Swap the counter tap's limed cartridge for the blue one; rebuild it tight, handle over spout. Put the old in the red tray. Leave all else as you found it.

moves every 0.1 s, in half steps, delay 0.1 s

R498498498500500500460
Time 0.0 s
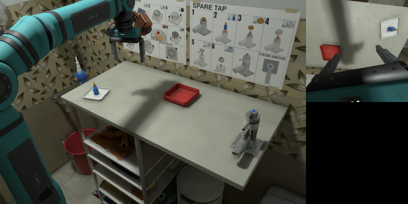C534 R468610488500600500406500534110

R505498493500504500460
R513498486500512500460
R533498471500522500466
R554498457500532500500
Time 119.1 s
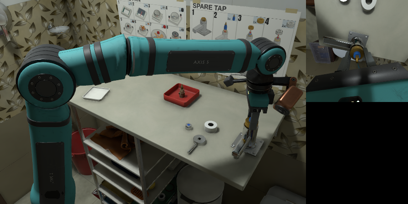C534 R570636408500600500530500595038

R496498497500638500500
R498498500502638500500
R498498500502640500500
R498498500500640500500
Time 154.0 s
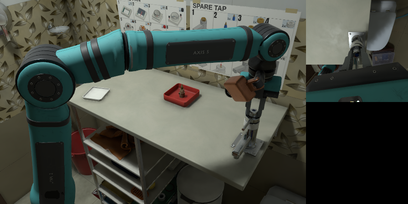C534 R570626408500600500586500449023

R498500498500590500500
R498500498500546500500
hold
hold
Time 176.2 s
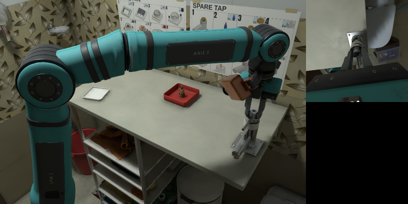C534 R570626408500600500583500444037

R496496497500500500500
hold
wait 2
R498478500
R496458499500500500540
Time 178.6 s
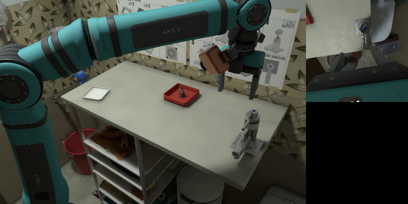C534 R553603404500600500583500444080

done
